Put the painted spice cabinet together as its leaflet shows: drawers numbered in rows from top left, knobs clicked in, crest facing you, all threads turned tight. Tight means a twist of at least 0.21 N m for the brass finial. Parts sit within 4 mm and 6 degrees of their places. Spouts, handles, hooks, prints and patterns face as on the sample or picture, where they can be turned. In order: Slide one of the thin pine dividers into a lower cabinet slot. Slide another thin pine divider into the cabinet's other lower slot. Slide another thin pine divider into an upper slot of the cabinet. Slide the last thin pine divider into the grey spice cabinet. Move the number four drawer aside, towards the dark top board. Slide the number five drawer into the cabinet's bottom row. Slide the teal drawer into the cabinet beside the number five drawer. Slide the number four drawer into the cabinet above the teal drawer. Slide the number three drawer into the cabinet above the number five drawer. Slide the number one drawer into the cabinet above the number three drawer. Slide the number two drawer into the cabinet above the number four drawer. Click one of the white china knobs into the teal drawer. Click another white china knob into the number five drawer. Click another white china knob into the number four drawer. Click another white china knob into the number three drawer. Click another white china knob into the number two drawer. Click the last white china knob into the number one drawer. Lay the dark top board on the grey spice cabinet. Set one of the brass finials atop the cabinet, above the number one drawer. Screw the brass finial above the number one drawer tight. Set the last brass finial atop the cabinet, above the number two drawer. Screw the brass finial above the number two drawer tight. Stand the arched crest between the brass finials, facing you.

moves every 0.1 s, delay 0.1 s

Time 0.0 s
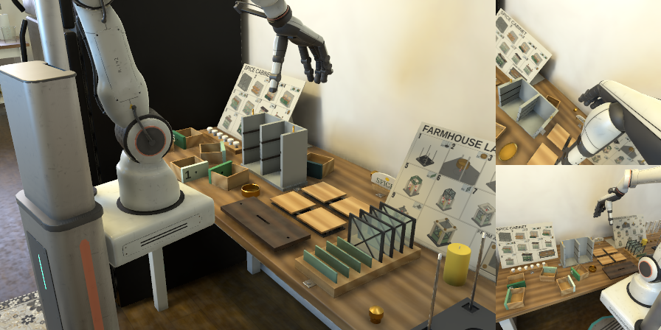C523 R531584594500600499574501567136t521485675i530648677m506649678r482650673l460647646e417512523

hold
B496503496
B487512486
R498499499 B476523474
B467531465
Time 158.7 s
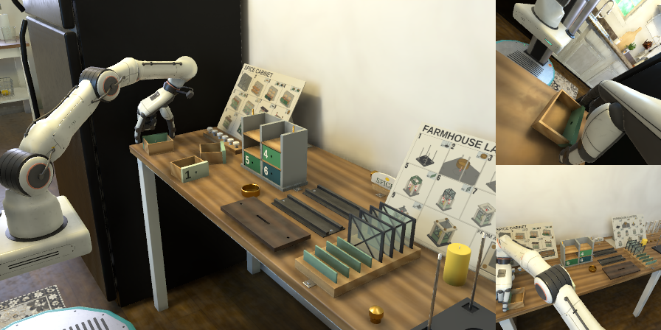C523 R406664710493599516409500459079t522498677i521634678m509562605r486557593l470556585e382592631

Rt500512500i500488500
Rt500504500i500497500l501500499
Rt501510501i501490501m500500497r500501497l501500497
Rt501520500i502480500m500499495r500500496l501500496
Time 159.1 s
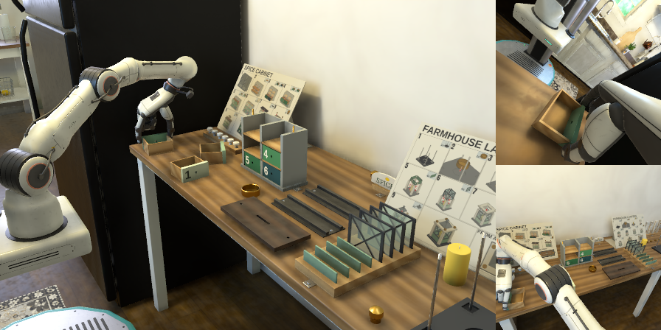C523 R406664710493599516409500459065t521507677i521626678m509562605r486557593l470556585e382592631

Rt501525499i502475499r500500496
Rm500500495r500500496l501501496
Rt501526498i501474498m500500495r500500496
Rr500501496l501501497
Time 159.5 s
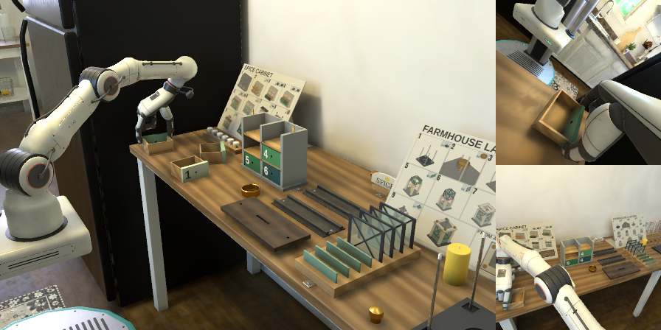C523 R406664710493599516409500459063t521509677i522624678m509562599r486557588l470557579e382592631

Rm500500496r500501496l500501497
Ri502475499m500500496r499501496l500501497
hold
R500493499m500501496r499501497l500501497
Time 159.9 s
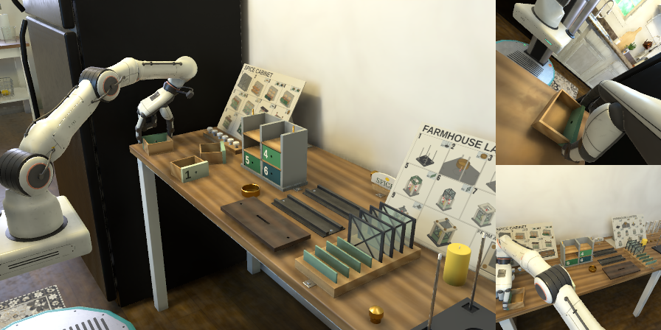C523 R406664710493599516409500459063t521509677i521624678m509562593r486558583l470558575e382592631

R500482498
R498474492
R496472482m500501499r500502499l500501499
R493474470
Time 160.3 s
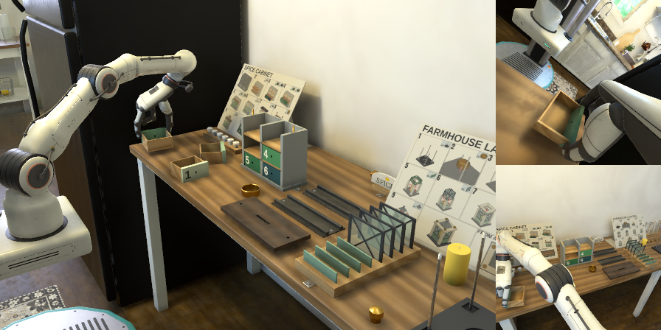C523 R406656708493598516409500460063t521509677i522624678m509563590r486559581l469559573e382589630

R491477461
R490479456r500502499
R490480454
R489480454
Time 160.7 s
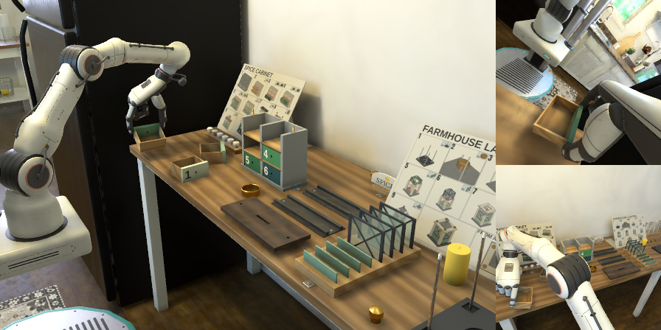C523 R402647691494598517409501460064t521509677i522624678m509564589r486561580l469560572e375572617

R489481455
R492485464
R496492482
hold
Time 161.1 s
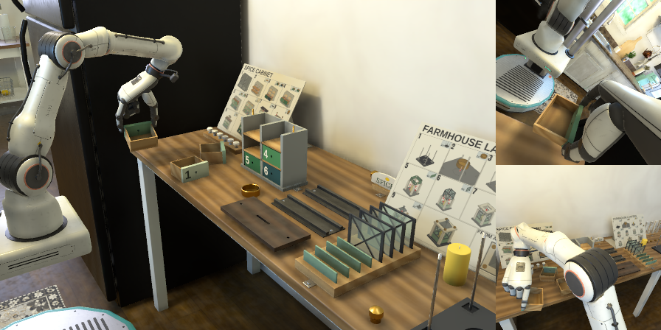C523 R398640675494598518409501460064t521509677i522624678m509564589r486562579l469560572e368560602

hold
hold
hold
B502497500
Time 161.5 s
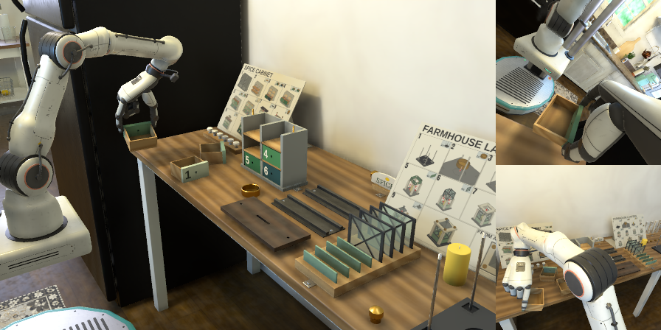C523 R398640675493598516409500459064t521509677i522624678m509564589r486562579l469560572e368560603

B506490500
B511480500
B517470500
B522460500
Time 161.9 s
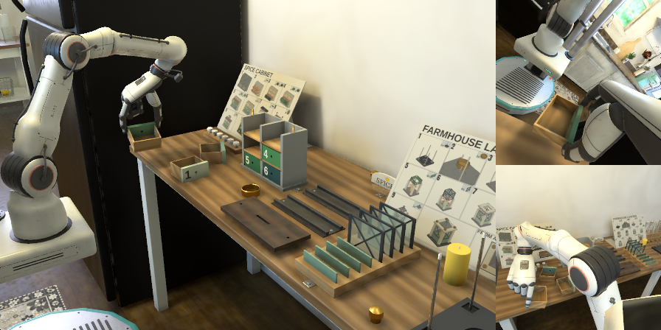C523 R402640673493599515409500459064t521509677i522624678m509564589r486562579l469560572e372560600

B526453500
B530448500
B531445500
B532443500
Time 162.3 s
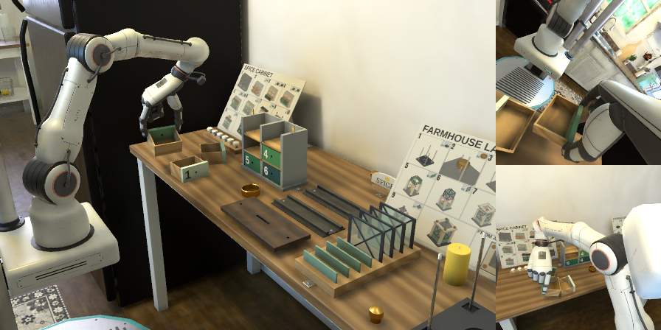C523 R425640660493599516409500460064t521509677i522624678m509564589r486562579l469560572e392560589

B531444500
B529449500
R498499499 B527453500
B522461500
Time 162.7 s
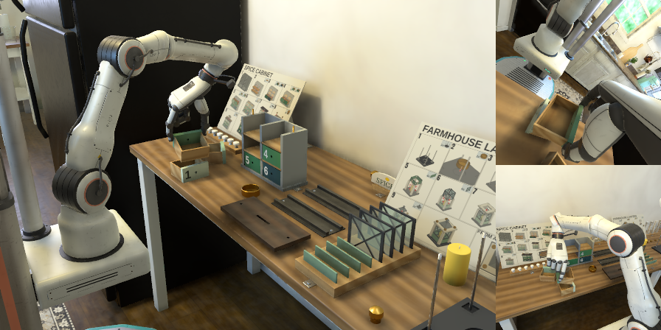C523 R449640647493598516409500459064t521509677i522624678m509564589r486562579l469560572e416560576

B517469500
B512479500
B506490500
hold
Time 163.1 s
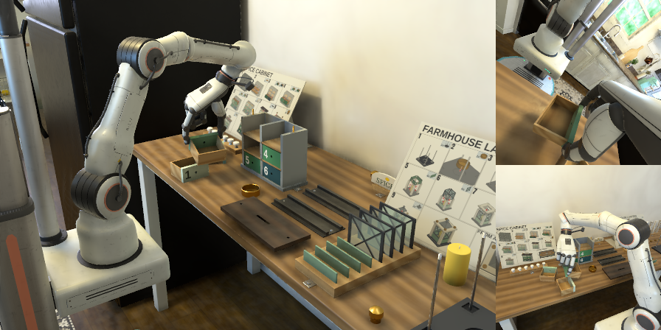C523 R461640640493598516409500460064t521509677i522624678m509564589r486562579l469560572e430560568

hold
hold
hold
hold
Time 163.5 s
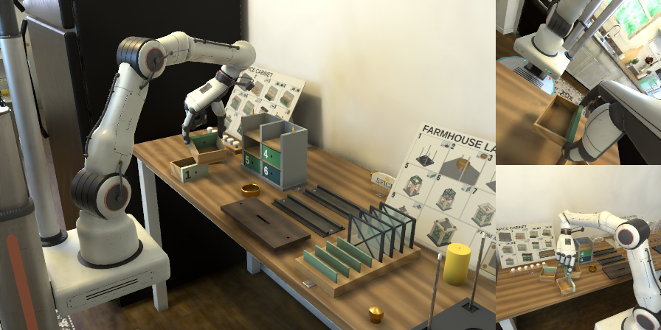C523 R461640641493599516409500459064t521509677i522624678m509564589r486562579l469560572e431560568

hold
R500498493501493498500
R500498487502485497500
R501499488502482498500
R504500492500482499500
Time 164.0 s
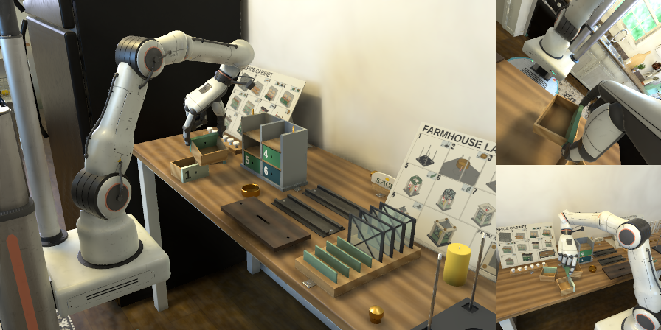C523 R461640638493598517414503450064t521509677i522624678m509564589r486562579l469560572e429559567

R505501494499482499500
R505502495499483499500
R505501495499483499500
R506501495499482499500
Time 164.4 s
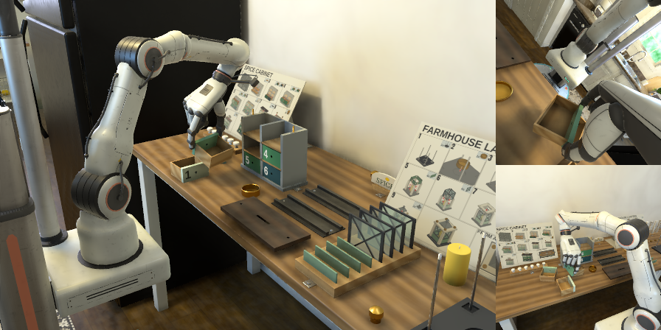C523 R463640635491598516430504429064t521509677i522624678m509564589r486562579l469560572e429560569

R506501495500482499500
R506501495500482499500
R505501496499482499500
R505501496499482499500
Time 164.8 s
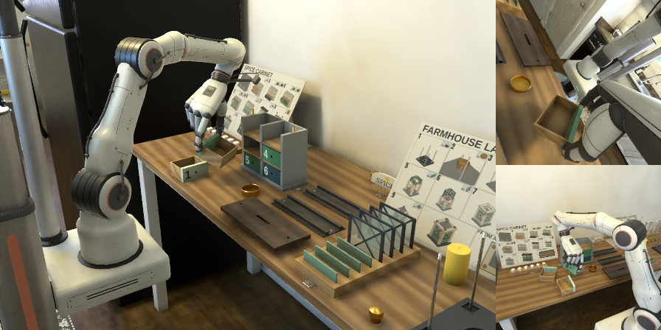C523 R466641634487598513452505413064t521509677i522624678m509564589r486562579l469560572e429561571

R506501496499483499500
R506500495500483498500
R505501496500482498500
R505501495500482499500
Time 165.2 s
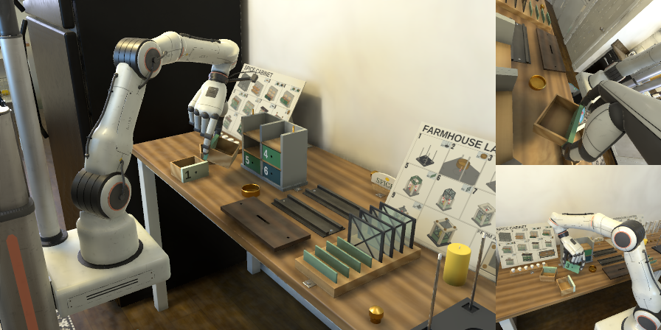C523 R468642632486599509477505403064t521509677i522624678m509564589r486562579l469560572e427561572

R506501495499482499500
R506500496500482499500
R505501496500483499500
R506501495499483499500
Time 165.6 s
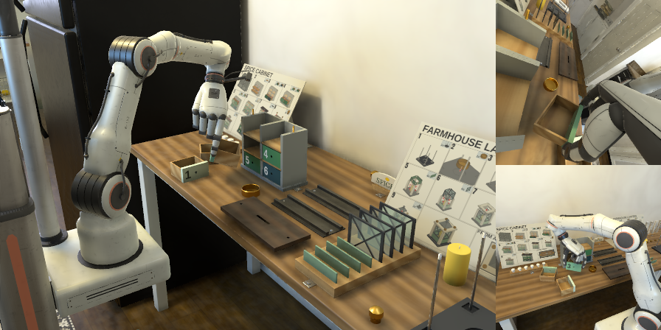C523 R470643631484599505504505400064t521509677i522624678m509564589r486562579l469560572e424560571

R506501495499483499500
R506501496499483499500
R508502495499482499500
R509503495498483500500
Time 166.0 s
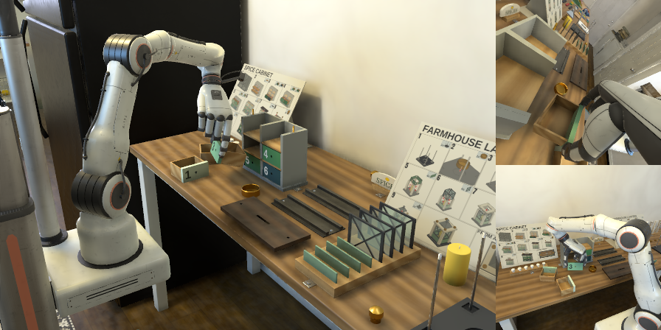C523 R473644629484599500527504404064t521509677i522624678m509564589r486562579l469560572e422558569

R512503496497485500500
R514503499497488500500
R513501501498493499500
R509500503499498499500
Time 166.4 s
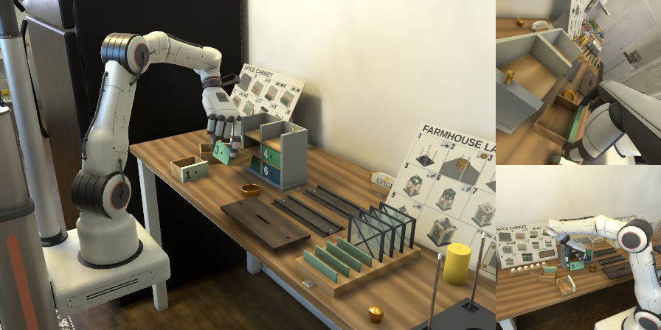C523 R478646627485598492551501414064t521509677i522624678m509564589r486562579l469560572e421558568

R504499501
hold
R500498499
R500499499
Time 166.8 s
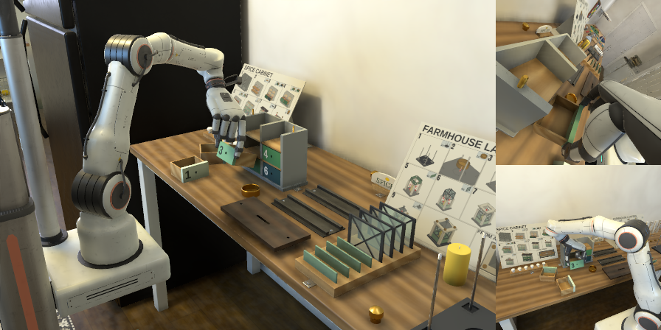C523 R481646628485598490553499415064t521509677i522624678m509564589r486562579l469560572e422559570

hold
hold
R498497498504500494500
R497497497509500488500
R495496497510501486500
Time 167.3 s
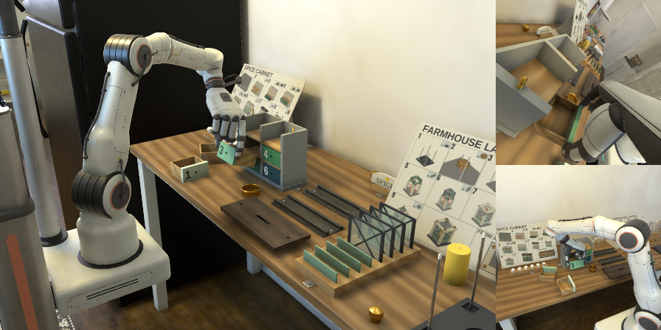C523 R481646628488599492553499415064t521509677i522624678m509564589r486562579l469560572e421558568

R496497497510501486500
R497497498509500487500
R498497498507500489500
R501498500504501494500
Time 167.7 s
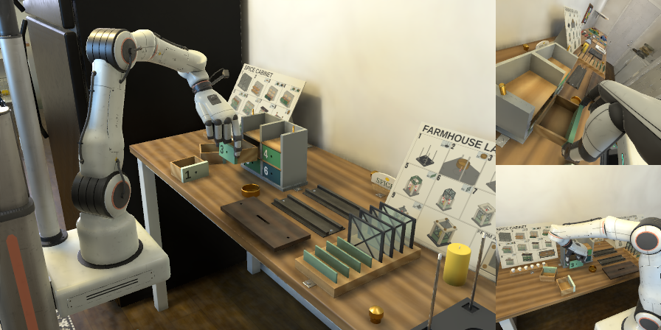C523 R481645628507600505552500415064t521509677i522624678m509564589r486562579l469560572e414553558

R504499501
R506499502
R505499502
R503499501
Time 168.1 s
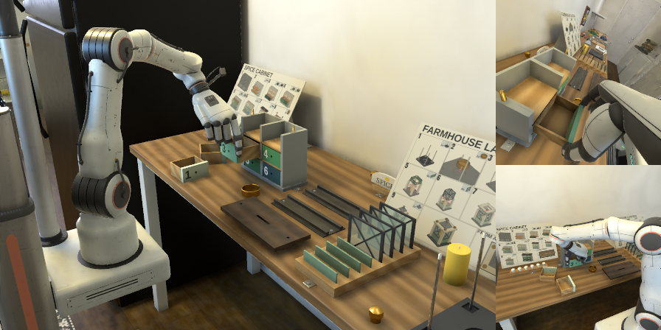C523 R482645629515598510552500414064t521509677i522624678m509564589r486562579l469560572e413553557

hold
hold
R503500500500499498500
R507500503501499497500
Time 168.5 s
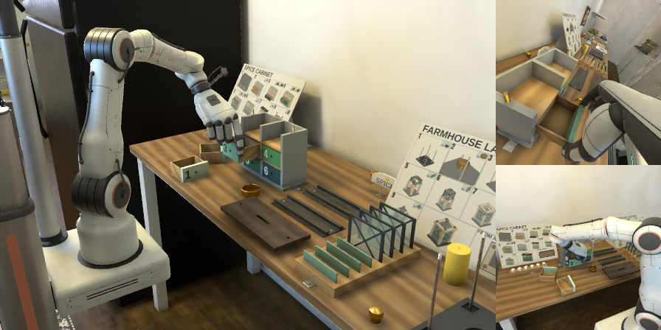C523 R483645630515598509552500414064t521509677i522624678m509564589r486562579l469560572e414553558

R509500505504500494500
R511500506506500491500
R512500506506500490500
R513500507507500490500
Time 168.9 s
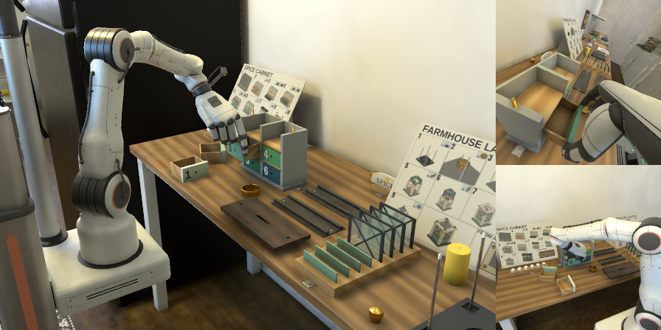C523 R488645632523596514552500415064t521509677i522624678m509564589r486562579l469560572e414553558

R513501507507500489500
R511500506507500490500
R506500503504500494500
Rt503526499
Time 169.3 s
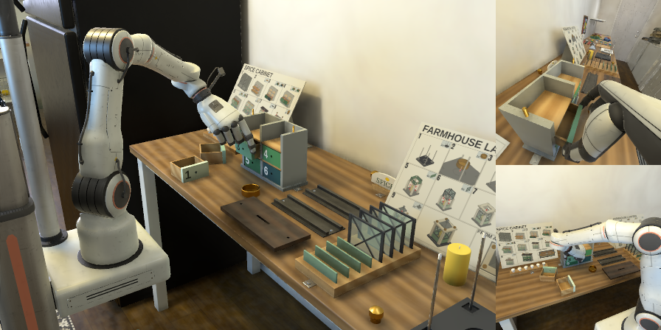C523 R494646636537590522552500415063t520509677i522624678m509564589r486562579l469560572e413553558

R500498499
R500498499
Rt502520499i501481499
R500499499t500507500i500494500
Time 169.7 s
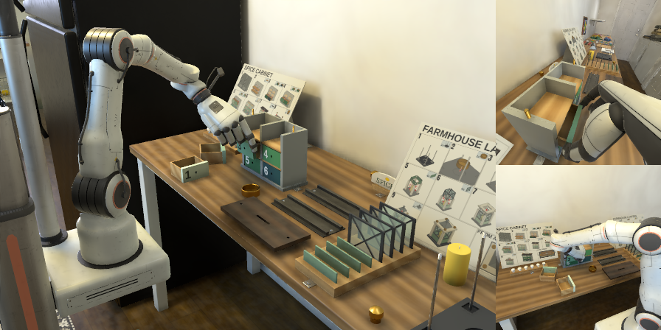C523 R495646637539589523552499415064t521509677i522624678m509564589r486562579l469560572e413553558

Rt500499500i500501500
Ri500501500
Rt500498500i500501500
Rt500498500i500502500
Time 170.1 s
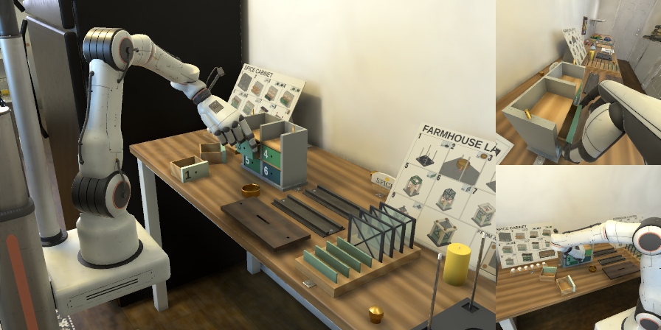C523 R495646637539589523552499415068t521506677i521626678m509564589r486562579l469560572e413553558

Rt500494500i500505500m500499502r500499502l500499502
Rt500494500i500507500m500499508r500500505l500500504
Ri500504500m500499508r500499506l500498505
Rm500500509r500495507l501497508
R499500497m500500508r500496506
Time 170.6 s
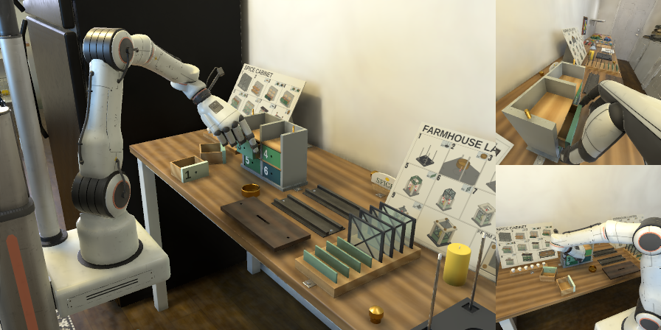C523 R495646637539589523552500415076t521500677i521633678m509562597r486560585l468558577e413553558

R492500488501501500500t501500500m500500507r500498506l501500502
R487501477502502500500r500501504l501500502
R495503470503504499500r500500503
R507507467504506500500r500500502l501499503
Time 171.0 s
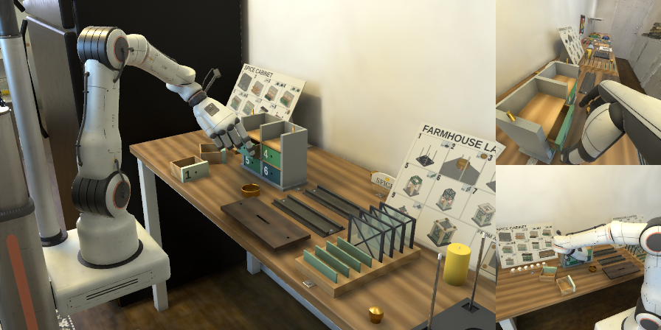C523 R492646632539589524551501414076t521500677i521633678m509562605r486557592l469557582e411551554

R514508468505507501500
R516506473504506500500
R516503486502504500500
R516501500
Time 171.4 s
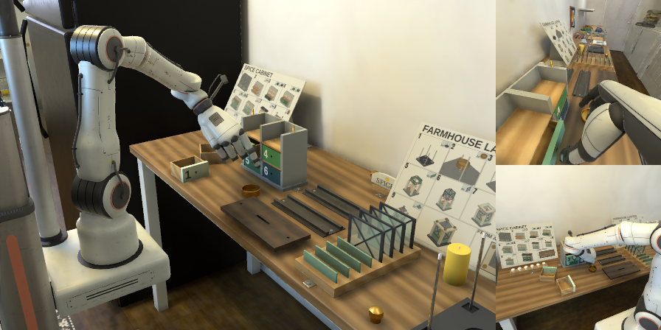C523 R497650619542587527543507410076t521500677i521633678m509562605r486557594l470556584e410550546

R515500507
R514500508
R510500506
R508499504
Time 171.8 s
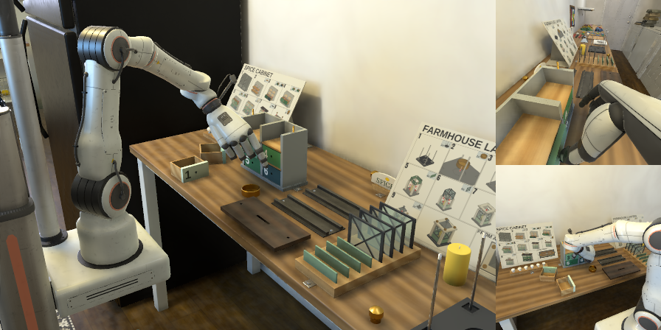C523 R503650621542587526542507410076t521500677i521633678m509562605r486557594l470556584e413551550

R504499502
hold
hold
hold
R489499492500499500500t500499500i500502500
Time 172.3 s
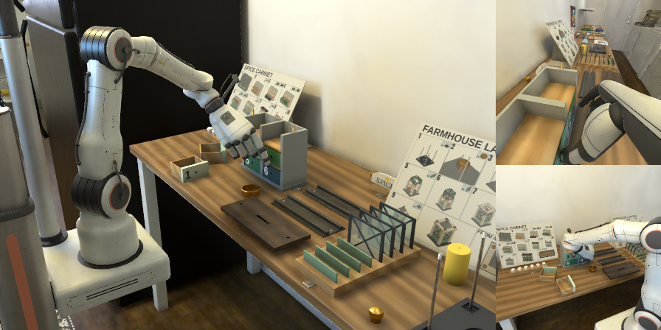C523 R505650623542587526542507410076t521500677i521633678m509562605r486557594l470556584e414551552

R479499488499497500500
R477498491498491500500i500501500
R480500498495486501500
R483500501494484501500
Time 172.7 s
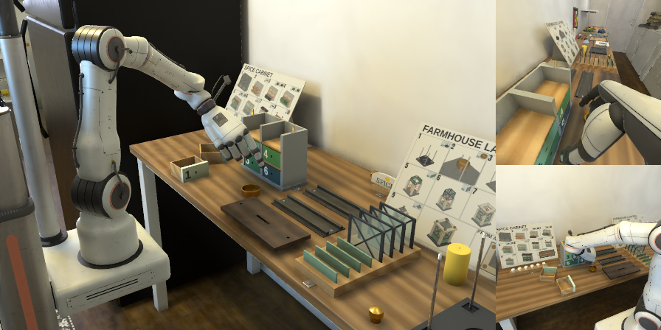C523 R498650620541587528548505413078t521499677i521634678m509562605r486557594l470556584e410550546

R485500503494483501500
R485499503494483501500
R484499503494482501500
R484499503495483501500
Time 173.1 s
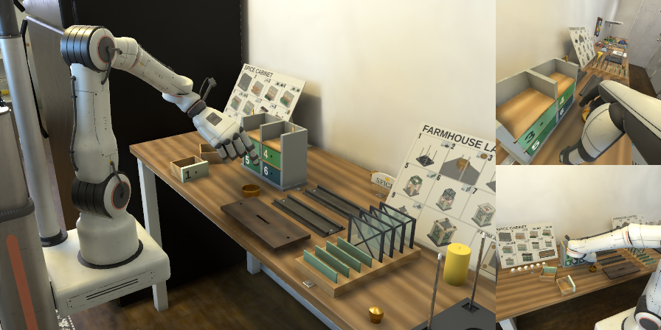C523 R491650621532590528569498427078t521499677i521634678m509562605r486557594l470556584e406549539

R484500503495483501500
R484500503494483501500
R485499503494483501500
R485499504495483501500
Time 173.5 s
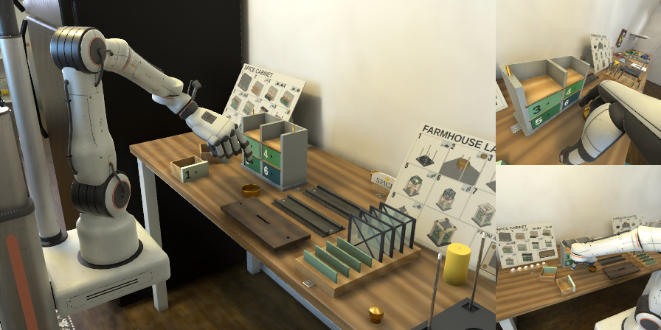C523 R483650623524593527585493448078t521499677i521634678m509562605r486557594l470556584e403549532

R484500504495483501500
R485500503495483501500
R485500503494483501500
R485499504494483501500
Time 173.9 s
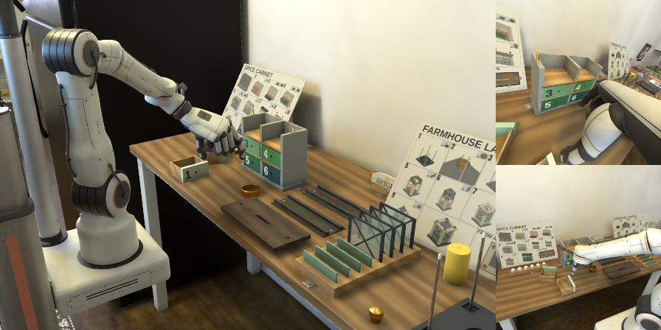C523 R476651625516596524596491472078t521499677i521634678m509562605r486557594l470556584e401549526

R484499504495483501500
R484499504495482501500
R484500504495483501500
R485500504495483501500
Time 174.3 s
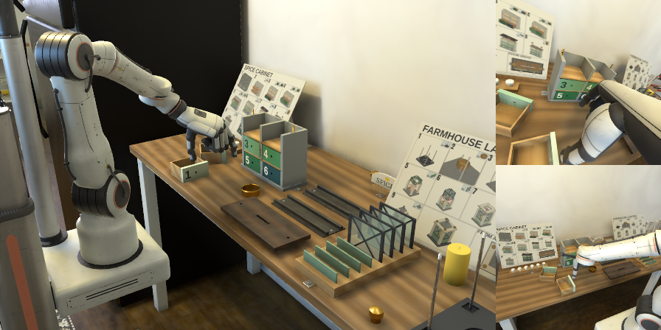C523 R470651626510598519599490496078t521499677i521634678m509562605r486557594l470556584e399550520

R484500504494483501500
R485499504494483502500
R484499505495483502500
R484500505495483501500
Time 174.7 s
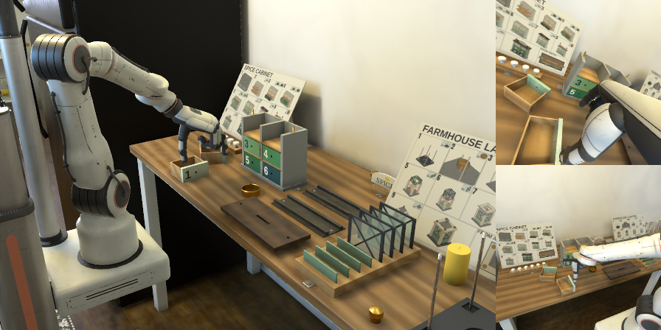C523 R462651628505599512597492522078t521499677i521634678m509562605r486557594l470556584e399550517

R484500504495483501500
R485499504495483501500
R486499504495484501500
R491500503497490501500
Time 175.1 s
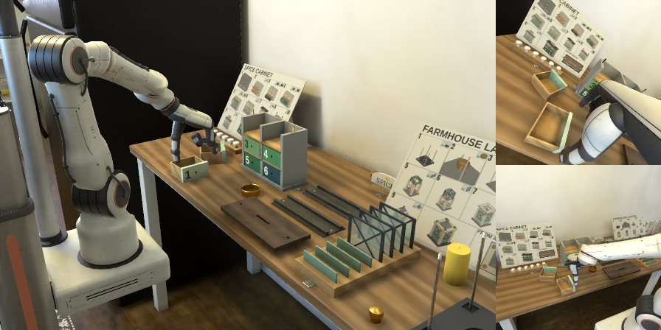C523 R454651630502600503586497550078t521499677i521634678m509562605r486557594l470556584e398551515

R497500500
hold
hold
hold
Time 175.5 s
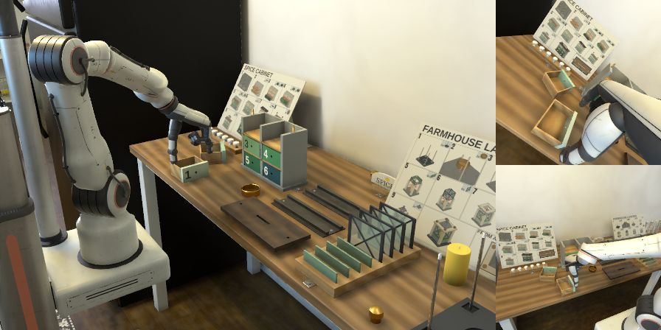C523 R452651631501600500581500558078t521499677i521634678m509562605r486557594l470556584e398551515

hold
R500500500
R500501500
hold
hold
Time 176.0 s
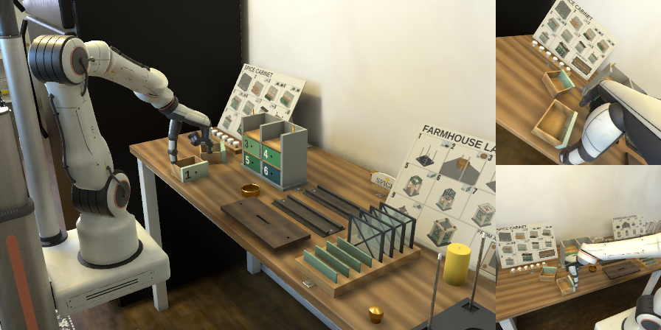C523 R452651631500600500582500558078t521499677i521634678m509562605r486557594l470556584e398551515

hold
R503507499
R505515499
R504517499
R502514499
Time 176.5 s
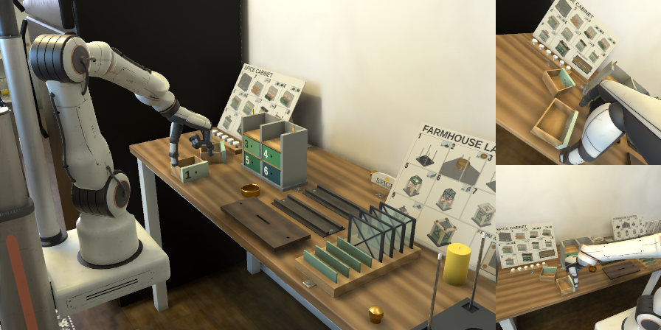C523 R453654631500600500582500558078t521499677i521634678m509562605r486557594l470556584e399550517

R501512499
R501512499
R500511499
R500510499500500501500
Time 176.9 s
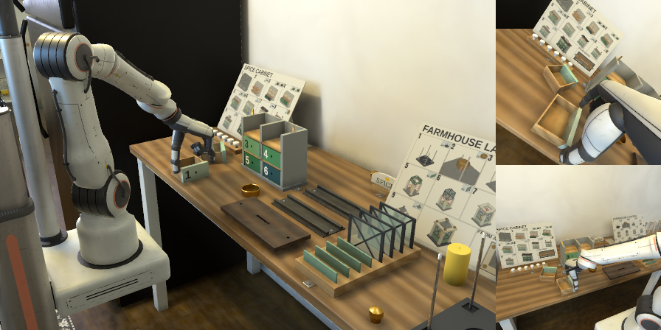C523 R453661631500600500582500558078t521499677i521634678m509562605r486557594l470556584e399550520

R500506500
hold
hold
hold
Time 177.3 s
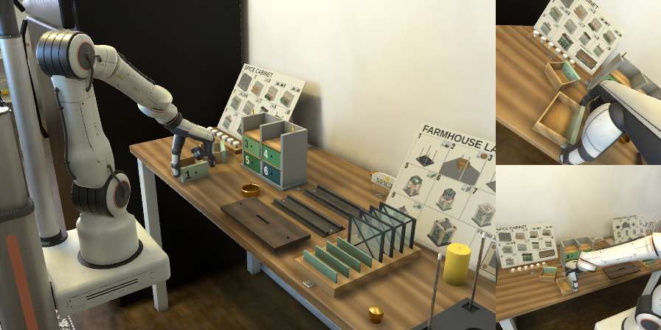C523 R453664631500600500582500558078t521499677i521634678m509562605r486557594l470556584e400549522

Rt500505500i500495500
Rt500511500i500489500
Rt500512500i500488500
Rt500507500i500493500m500500499r500500499l500500499
Rt500517500i501483500m500500496r500500496l500500497
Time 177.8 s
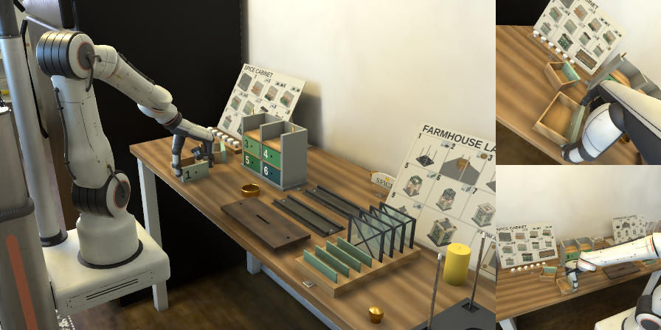C523 R453664631500600500582500558065t522507677i521625678m509562605r486557594l470556584e400549522

Rt501529499i502471499m500499495l501500496
Rt502533498i503468498m500500495r500500496l501501496
Rt502535497i503466497m500500495r500500496l501501496
Rm500500496r500500496
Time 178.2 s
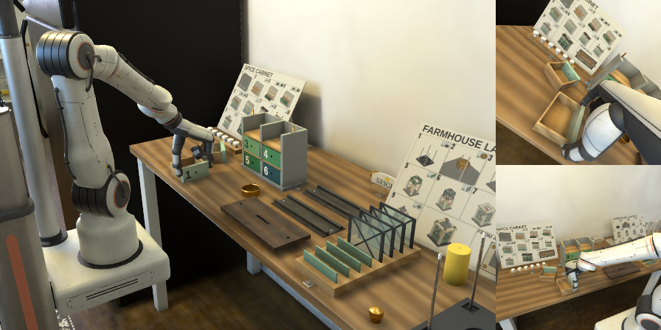C523 R453664631500600500582500558063t521509677i521623678m509562600r486557590l470556580e400549522

Rm500500496r500501496l500501497
Rm500500496r499501496l500501497
R500493499m500500496r499501496l500501497
R501481499m500500496r499501496l500501497
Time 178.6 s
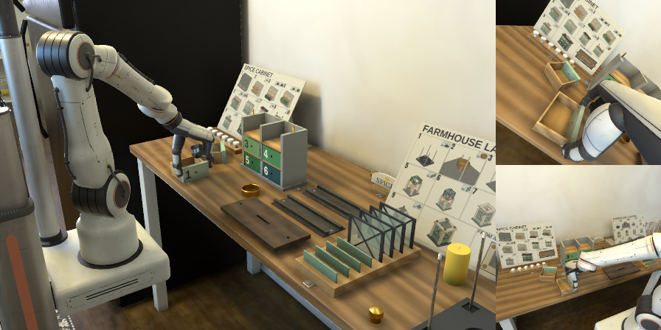C523 R453664631500600500582500558063t521509677i522624678m509562595r486557584l470558576e400549522

R503474499500504499500
R506475499500510500500m500501497r500502498l500501498
R508482498500515500500
R510486498500517500500
